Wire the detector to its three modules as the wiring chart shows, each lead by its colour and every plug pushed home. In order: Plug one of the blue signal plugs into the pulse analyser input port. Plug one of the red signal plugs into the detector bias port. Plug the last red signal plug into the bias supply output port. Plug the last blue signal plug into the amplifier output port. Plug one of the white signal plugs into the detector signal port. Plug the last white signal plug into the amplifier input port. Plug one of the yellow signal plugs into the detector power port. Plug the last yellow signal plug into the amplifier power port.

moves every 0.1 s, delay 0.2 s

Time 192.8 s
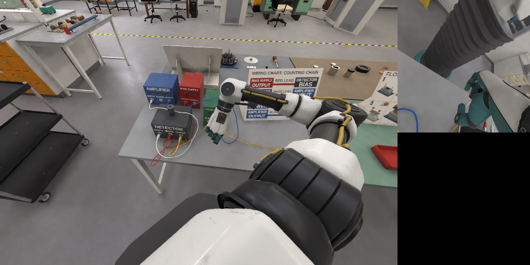C552 R523631344484597516474512404020t517523606i517571608m507544574r490540566l478539559e596571313 E462552

R525500498496498492500
R539503498494497488500
R546506498494496486500
R550510498493496485500
R551513499494496485500
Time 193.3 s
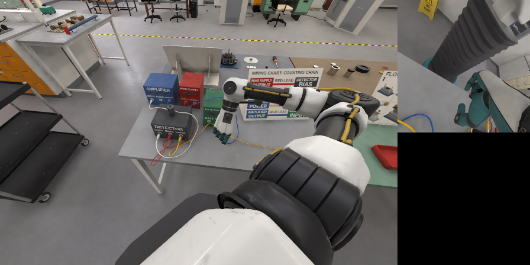C552 R534633344495599510478509403020t517523606i517571608m507544574r490540566l478539559e597564314 E462552

R551515500494497486500
R551516501495498487500
R550516501496499488500
R551517501496499489500
R552516502497499490500
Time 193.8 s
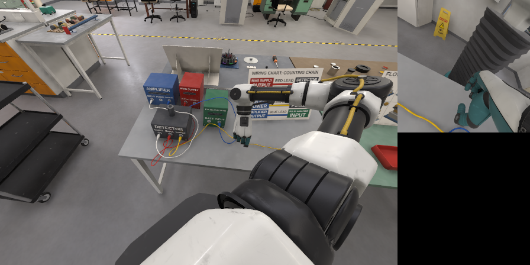C552 R561640344517598501485504401020t517523606i517571608m507544574r490540566l478539559e597555316 E462552

R551516501497500492500
R552515502498500493500
R552515501498500494500
R552515501499500494500
R552516501499501494500
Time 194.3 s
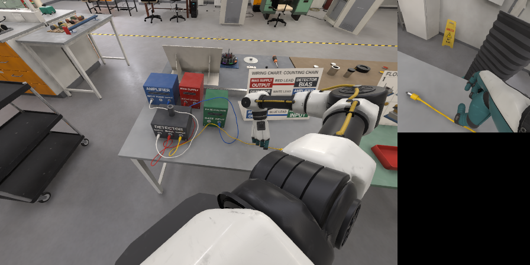C552 R587649346531595496486501401020t517523606i517571608m507544574r490540566l478539559e598560313 E462552

R550517501499501495500
R546519500499501495500
R535519500499500495500
R522517499499500495500
R508510499
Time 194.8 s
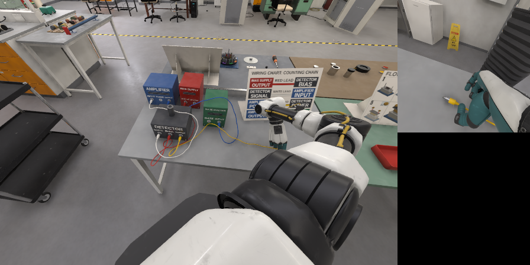C552 R612658348539592494484500401020t517523606i517571608m507544574r490540566l478539559e599577306 E462552

hold
hold
hold
hold
hold
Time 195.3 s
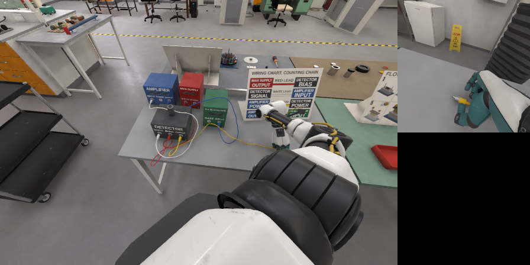C552 R617662348542591493484500401020t517523606i517571608m507544574r490540566l478539559e595588304 E462552

hold
R498497498
hold
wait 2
R498505499500501500500t501505500i501495500
R498513499500502500500
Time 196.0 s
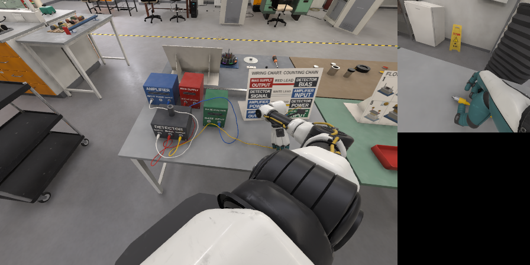C552 R616662348542591494485500401020t517523606i517571608m507544574r490540566l478539559e595587304 E462552

R498517498i500495500
R498513498i500495500
R498507499t500501500i500495500
R498503499t500502500i501495500
Rt500503500i501495500
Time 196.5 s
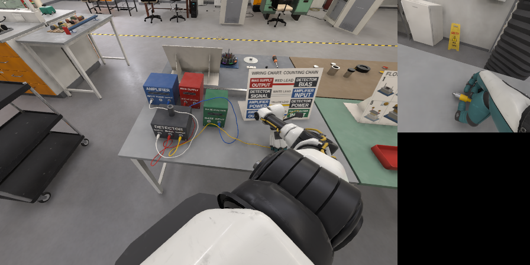C552 R616668348541591492483500402011t518528606i517565608m507544574r490540566l478539559e589595304 E462552

Rt500504500i501495500
Ri500495500
Rt499504500i500495500
Rt500501499i500498499
Rt500504498i501496497m500500498r500500498l501500498
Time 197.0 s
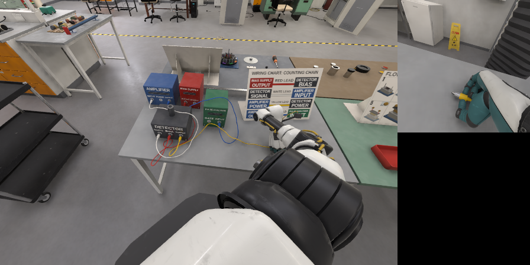C552 R616669348542591493483500401004t518532606i519558608m507544574r490540566l478539559e588596305 E462552

Rt501508496i502493495m500500497r500500497
Ri502492495m500500497l501500497
Rt500508497i501490496m500500497r500500497
Rm500500497r500500497l500500498
Rm500500497r500500497l500500498
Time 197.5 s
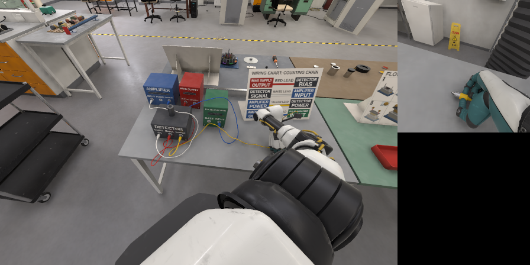C552 R616670348541591493483500401002t518534605i519557607m507544571r490540563l479539557e588596305 E462552

Rt501508496m500500497r500500497l500500498
R499497499t501510495i502489494m500500497r500500497l500501498
R497487503503503498500t501514492i503486491m500500497l500501498
R494475509506506496500m500500497r499501498l500501498
R487465515509510493500t501513493m500501498l500501498
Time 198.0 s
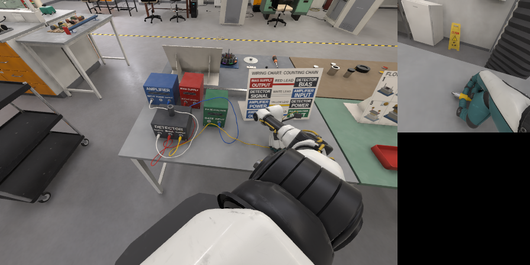C552 R616669348541591493483500401001t518534606i518556608m507544567r491540559l479540554e588596305 E462552

R480463517510512492500t501515492i503484490m500501498r500501499
R473464516510514491500r500501499l500501499
R470466514510516491500t502515492r500502499
R468468511510516490500
R467470508509516490500
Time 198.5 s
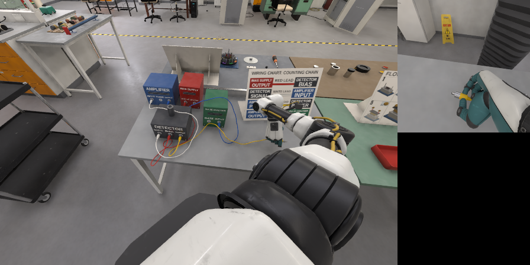C552 R610655355551586498468516407001t517534606i519556608m507545563r490541557l478541551e595583307 E462552

R466471505509517491500t501513493i502486492
R466472502508518491500t501512494i502487493
R466473499508517491500t502513493i502486492
R465475497508517491500t502512494i502487493
R466476495508517491500t502510495i502489494
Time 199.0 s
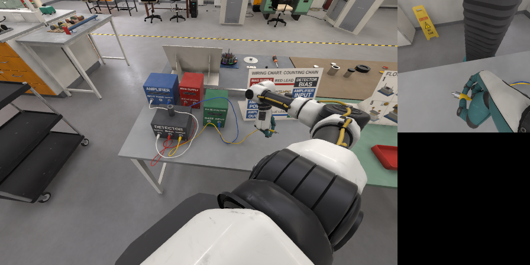C552 R594641359563577495448537423002t517534606i519556608m507545563r490543556l478542551e597572311 E462552

R467478494508518491500t502511494i503487493
R467479492508518491500t501510495i501488493
R467480491508518492500t501509495i500490494r500501499
R468482490509517493500t501507496i499492495
R468483491509517493500i496492495
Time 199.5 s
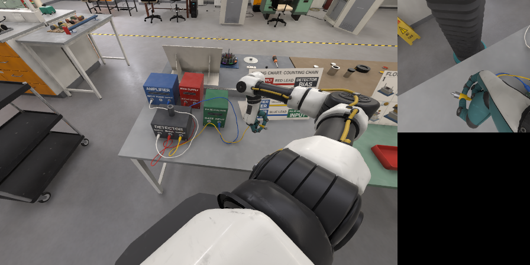C552 R578630356572568485436555446002t518534607i521556609m507545563r490543556l478542551e597564314 E462552

R468485492510517493500t502508496
R467488493511517495500t502509495i501490494
R470490495513516496500i500491495
R470491498513516498500t502507496
R469492501514516499500
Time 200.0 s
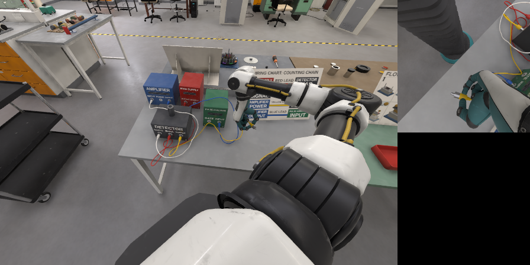C552 R563623352573563475432569476002t518534607i521556608m507545563r490543555l478542551e596563315 E462552

R469494504515515501500t501508496
R471494507515514502500t501510495i502490495
R472494510515513503500t501509495i502491495
R473494511515513504500t501508496
R474493513516513505500t500508496
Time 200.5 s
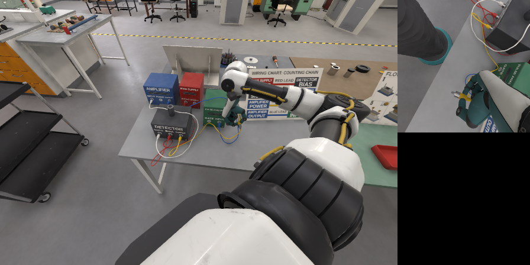C552 R548620353567570473431571512002t519534607i518556608m507545563r490543555l478542551e595569315 E462552

R476492515516513505500t500507497i501492496
R476492515515513506500
R477491516514513506500t501508496i501491495
R479490517514513506500t501510495i502490494
R481490517514514507500t501511494i502488493
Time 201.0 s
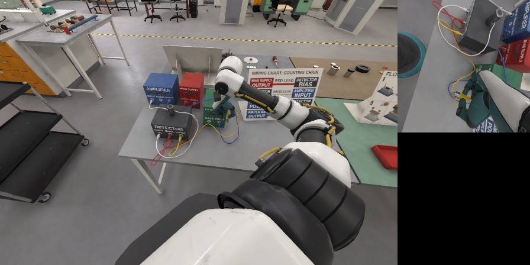C552 R535617359554582479431557545002t518533607i519556609m507545563r490543555l478542551e589582315 E462552

R483489517514514507500t502513493i503487492
R485489517513514506500t501512494
R487489517512515506500t502510495i497490494
R489490517512515506500t502511494i502489494
R491489518512516506500t502510494i502490494
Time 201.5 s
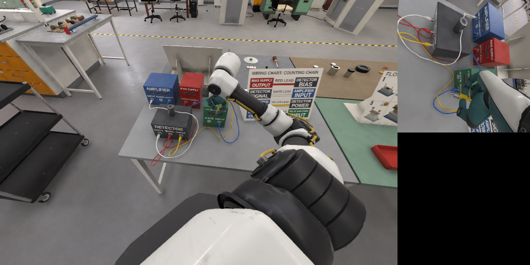C552 R526613368539591487440536571002t518534607i519556608m507545563r490543555l478542551e580594315 E462552

R493490517512517506500t501512494i502489494
R495491516511517505500t501513493i502488492
R497493515510517505500t501514492i503486491
R499494514509517505500t502516491i503485490
R501495513509518505500t502514492i500486491
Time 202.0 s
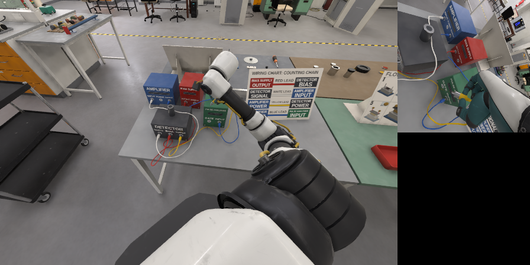C552 R522609377527596496460514590002t518534607i519556608m507545563r490543555l478542551e569603314 E462552

R502496513509518504500t502509495i502491494
R502498512508518504500t501508496i502492495
R503499512507519504500t501510495i501490494
R504502510507520504500t501508496i499491495
R505503509507519504500t501510495i500490494
